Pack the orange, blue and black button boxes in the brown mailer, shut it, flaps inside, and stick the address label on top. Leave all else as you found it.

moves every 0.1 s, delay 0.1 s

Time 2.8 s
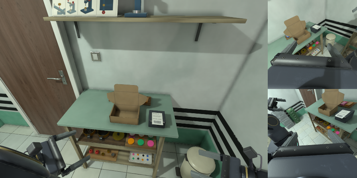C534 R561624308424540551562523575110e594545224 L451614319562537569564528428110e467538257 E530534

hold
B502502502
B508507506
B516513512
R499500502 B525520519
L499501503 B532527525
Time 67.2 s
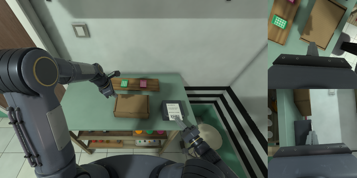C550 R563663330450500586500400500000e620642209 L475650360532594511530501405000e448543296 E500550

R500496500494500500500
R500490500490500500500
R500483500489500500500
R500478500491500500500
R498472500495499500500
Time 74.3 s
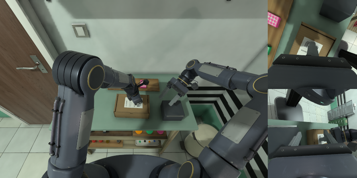C550 R546642344439565454426433504080e602570304 L513663357533594510529501404000e470550304 E500550

L497504499
L493496499
L486487499
L473487500
L462494501
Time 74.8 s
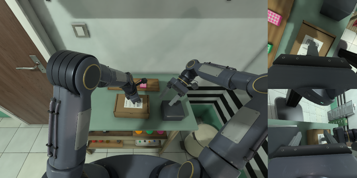C550 R545642344439565454426433504080e602570303 L507660357533594510529500404000e466548301 E500550

L461501501
L468505501
L480510500
L492514499
L499510499
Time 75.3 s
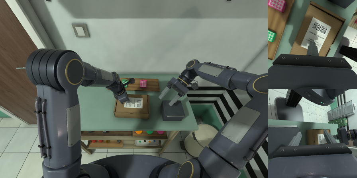C550 R546642344439565454426433504080e602570303 L494663358533594509529499404000e458548303 E500550

hold
hold
hold
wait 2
L499491499
L495477499500500500540
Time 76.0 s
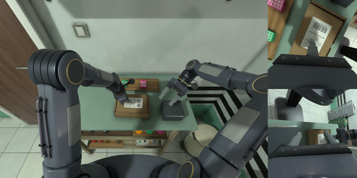C550 R546642344439565454426433504080e602570304 L494663358533594510529500404000e458549304 E500550

L482468498501500500540
L466469497500500500540
L454477497500500500540
L448483497500500500540
L446487497500500500540
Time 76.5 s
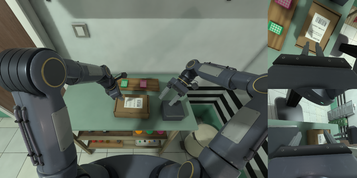C550 R546642344439565454426433504080e602570303 L482650358533594510529500404029e450542295 E500550

L446487496500500500537
L454489497
L464491497
L481495498
L492498499
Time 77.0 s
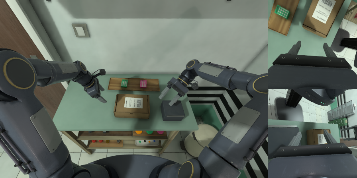C550 R546642344439565454426433504080e602570303 L456644356533594510529500404080e438540289 E500550

hold
hold
hold
hold
hold
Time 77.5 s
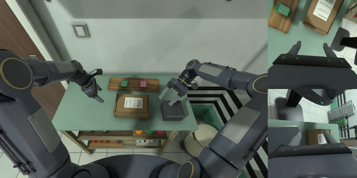C550 R546642344439565454426433504080e602570303 L455644356533594510529500404080e438540289 E500550

hold
hold
hold
hold
hold
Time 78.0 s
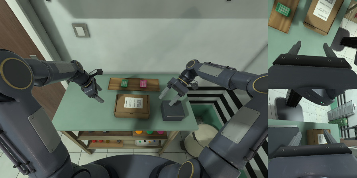C550 R546642344439565454426433504080e602570303 L456644356533594510529500404080e438540289 E500550

done
